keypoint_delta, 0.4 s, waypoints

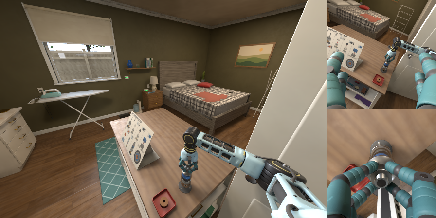R 134 549 414, 0 100 -1, 98 0 -19, 10, tips 19 -13 130, 19 13 130, -19 13 131, -19 -14 130. L -304 137 124, 61 27 75, 79 -27 -55, 112, tips 19 66 131, 19 -66 131, -19 -66 131, -19 66 131. Base. Camera 1518, 0 42 91, 100 0 0

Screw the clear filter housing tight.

R500498498487501471512500535t499489501i500510501m500512500r500491500 L500500499500500501500500501 B500500500
